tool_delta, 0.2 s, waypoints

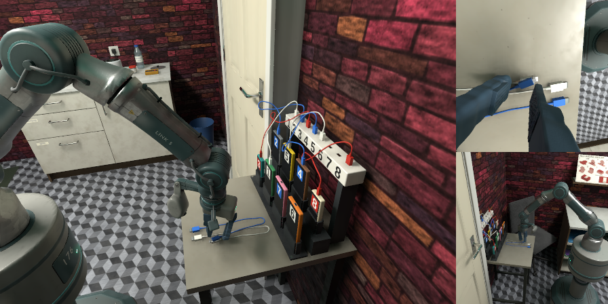R -79 584 520, -11 98 14, -96 -14 23, 32. Base. Camera 1360, -3 52 85, 100 6 0

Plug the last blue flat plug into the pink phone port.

R496494500502497550500 B500500500
